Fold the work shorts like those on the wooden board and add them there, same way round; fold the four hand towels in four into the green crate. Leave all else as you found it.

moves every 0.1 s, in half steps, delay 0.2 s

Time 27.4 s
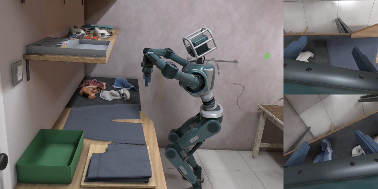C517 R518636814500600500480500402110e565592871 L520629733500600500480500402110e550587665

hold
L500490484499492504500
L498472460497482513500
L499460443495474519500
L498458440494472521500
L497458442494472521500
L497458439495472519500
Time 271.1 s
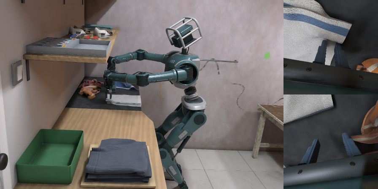C517 R445656794500600500400500496055e502595842 L447669748499594534400500496020e509609688

L502502458
L501502463
L502502468
L502502468
L500502467
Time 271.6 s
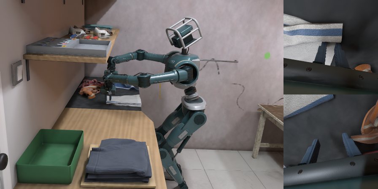C517 R445656794500600500400500496055e502595842 L447669737499594534400500496020e512609680

L500502467
R501502496 L502500471500500500510
R500506480 L502490481
R498512463 L501478493500500500515
R498516458 L498470499
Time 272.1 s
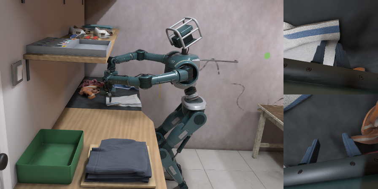C517 R445656793500600500400500496055e502595842 L448669729499594535400500496029e514609675

R498516458 L499466502500500500512e500478497
R498514458500500500500 L500466503e494476501
R499514459 L502472501
R500510474 L500484500
hold
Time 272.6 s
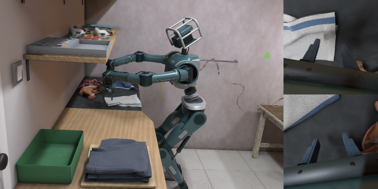C517 R445660782500600500400500496055e500597832 L448661729498594534400500496050e514605673

hold
hold
hold
B500504499
B500512498
B499520497
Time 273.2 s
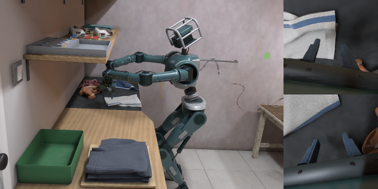C517 R444661780500600500400500496055e500598830 L448660729499594535400500496050e514604673

L500500497500500500500 B499526496
B499530495
B500531495
B500529495
B500525496
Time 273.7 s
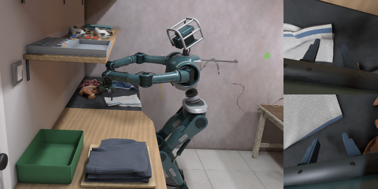C517 R446661771500600500400500497055e502598820 L448660720499594534400500497050e514604663

B499519497
B499512498
hold
hold
R500496490502484501497 L516496502498488496500 B500500500
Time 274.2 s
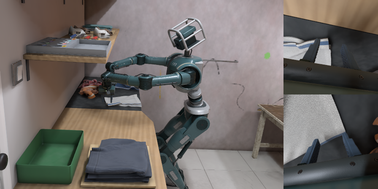C517 R447661760500600500400500499055e503598809 L449660709500594535400500499050e513604652

R503492477502468504500 L533492503497474495497
R505488468502464504500 L537488501497470495500
R502490471500464503497 L538488504498470493500
R501490473500464503500 L536490506496470492500
R504490472502464504497 L536490503495470493500
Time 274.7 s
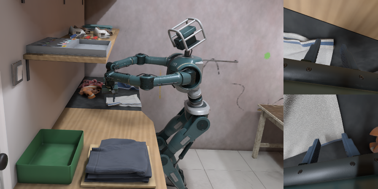C517 R447659756498600501402498480052e503597806 L454658710497595532401503484047e516602647

R505490471502462504500 L538490504495472493500
R502490471502462504500 L538490504496472492500
R502490471502464504500 L538490504496470492500
R502490471502464504496e501498488 L538490504496470492497e510478487
R504490472502464504500e500494484 L538490504496470492500
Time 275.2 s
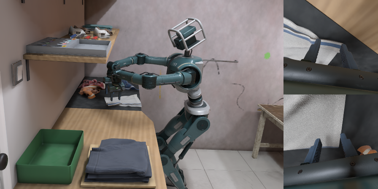C517 R448657748494600501415496447046e503596802 L464655711495596527410507457047e519599641

R504490472502464504500 L538488504498470493500
R502490471500464503500 L539490502496472492500
R502490471500464503497 L538490507495472493500
R505498474503464502500 L538498520495470496500
R507502475505466504500 L535504533495468496500e490486515
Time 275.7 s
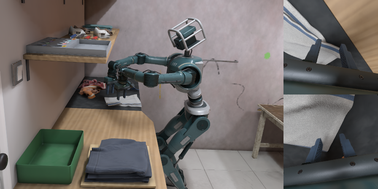C517 R449654740490600500438494422042e503594797 L475652712494597522427511433044e521595638

R507506478506466505500 L536508538495468496500e483484528
R507506478506466505500 L538508540495468496497
R508504476505466504500 L538508540495466496500
R507504475505466504497 L538508540495466496500
R507506475505466504500 L536508541495468496500
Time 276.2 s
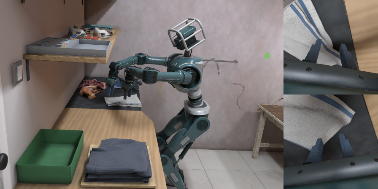C517 R450654734487599501468497405039e503594793 L485653720492598515450509414044e519591642

R508506476505466504497 L538508540495468496500
R508504476505466504500 L538508540495468496500
R507504475505466504500 L538508540495468496500
R507504475506466505500 L538508540495468496500
R508506476505468507500 L539508538495468496500e485490549
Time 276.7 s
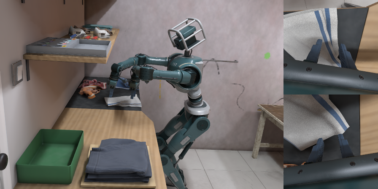C517 R452655727484599500500500400036e503595789 L495656730491599508479506402041e513590653

R508504476503466505497 L539508538495468496500
R507504478505468504500 L534506537494470498500
R504502485503482502500 L520504523497480498500
hold
hold
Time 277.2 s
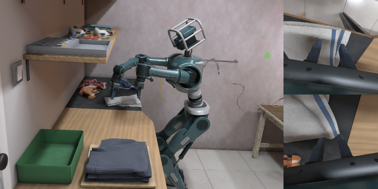C517 R454657720479598499531506405033e504595785 L505658741493600500509501400041e509588667

R500500500500500500500 L500500500
R500502500502498501500 L500502500500500500494
R497516498508496506500 L497514500500496497500
R493530492515492510500 L493528499501492493494
R493536489520492513500 L491536498502490491500
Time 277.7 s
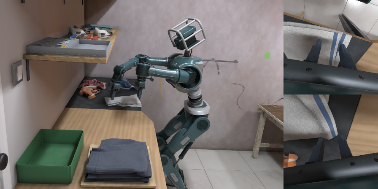C517 R454657720479598500534507406033e504595784 L506658742493600500513500401038e509589668

R495534491519492515500 L491534498502490491500
R497528495 L496526499499492494500
R498522499503498502500 L500520500
R500520500 L502518501500500500500
R500518500500500500497 L500516500
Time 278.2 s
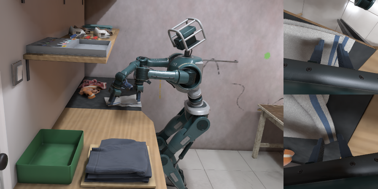C517 R453665718469594512538524411033e506599776 L504666741500600500521500402032e508595668

R500518500 L498516499
R500518500 L500516500
L500510500
R501508498498500499495 L500504500500500500490
R499504502 L500504500500500500490
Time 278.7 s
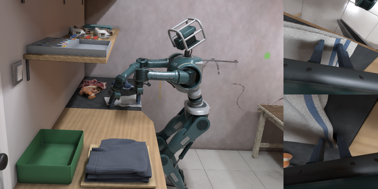C517 R453670718468594512538525411030e506601775 L504670742500600500521500402032e508597669

R499502504500500500492 L500504500500500500490
R498500506
R499502504498500499494 L501504498500500500493
R498502506
R498502503498500499494 L501506498498500499494
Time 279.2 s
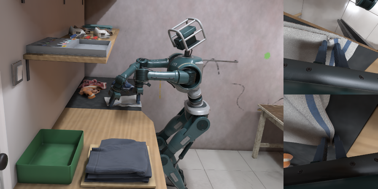C517 R452670719468594512538525411018e506601776 L504671742500600500521500402018e508597669

R496500505500500500494 L501506498500500497494
R498500506
hold
hold
hold
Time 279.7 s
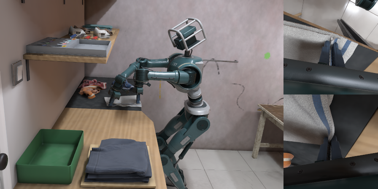C517 R452669720468594512538525411005e505601777 L504670742500600500521500402007e508597669

R499492502499502494500 L503490500500492503500
R503478502499504492500 L504474498500482503500
R507470501499506492500 L504466498500476503500
R506466502499506492500 L502462497499478504500e502470497
R503458512492512494500 L508456496499496504500e504464495
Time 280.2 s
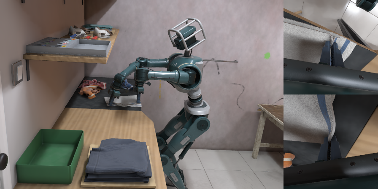C517 R452667720471595512538523410004e505600777 L505668741499600500527500404005e508596668

R499450527486520499500 L513450493499514504500
R498446534483522502500 L515446491499522504500
R498446534482522504500 L515446491499522504500
R498448532480522502500 L516448492498522503500
R498452529483520502500 L515452491498522503500
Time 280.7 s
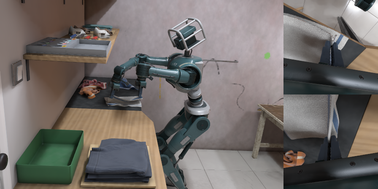C517 R453655725475597507526513404004e504593786 L507655740494600500527501404005e510587666

R498470519490512500500 L509470495499514502500
R501490506 L502490497
R500500500 L500500500
hold
hold
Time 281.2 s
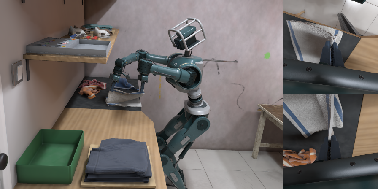C517 R453645731474597499512502401004e503588797 L510645738492600500512501401005e511582663

hold
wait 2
R502496504500504500500 L501496498499502502500
R511478519496514502500 L509478492498514503500
R518456535493524502500 L517456485498526503500
R521446544490530503500 L522446482496532505500
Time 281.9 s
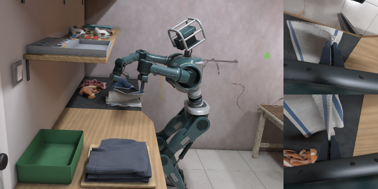C517 R453645732474597499510502401004e503588797 L510645738491600499511500401005e511582664

R523448546490532503500 L522446482496532505500
R523448546492532501500 L520448480496532505500e518468481
R524446544492530501500 L520448480496532502500
R530448543492530501500 L518446481496532502500
R534448544492532501500 L515446481495532503500
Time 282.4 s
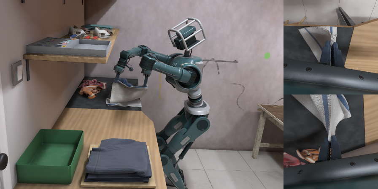C517 R460630744471596499482493402004e506581811 L516630733487599500481497402005e515575659

R538448545490532500500 L513448480493532502500
R540446544490532500500 L512448481493532502500
R538448542490532500500e528470542 L512448481493534502500
R538448542490532500500 L512448481495532503500
R540450536491530498500 L510450485496530502500
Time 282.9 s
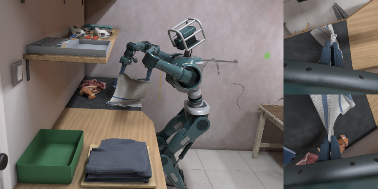C517 R470616755469595498454484413004e512574825 L520616727484599499452491413005e519569654

R541454529493526499500 L507454488494526501500
R540456526493524499500 L504454488493524502500
R540454526493524499500 L503454490495526503500e522470492
R540454526493524499500 L504456488495526503500e531462486
R540456526493526499500 L503456487495524503500e533462487
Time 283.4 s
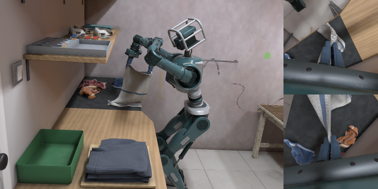C517 R481603764469595498433477429004e520567834 L522602723481598499431486429005e522565651

R541456522492526497500 L500454490494524501500e527466491
R542454520492524497500 L499454494494526501500e520474498
R545454520492524497500 L499456494493526502500e520478498
R546456519492524497500 L501456493493524502500e525474497
R545454517494524498500 L498454493494524501500e528470497
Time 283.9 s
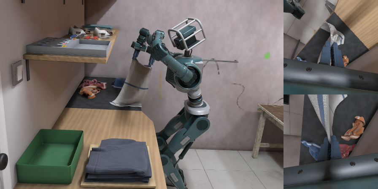C517 R492590771470595499418473449004e527562840 L523590721479598499416481449005e530555648

R546452519494526498500e539466512 L498452493494526501500e530470498
R550448517492526497500e548460510 L501448496493526502500e534466502
R555444515492526497500e553456506 L504442498495526503500e532466507
R557440512492526497500e553456504 L503440500495526503500e534466509
R555440510492526497500e546464500 L501440498492526504500e530468511
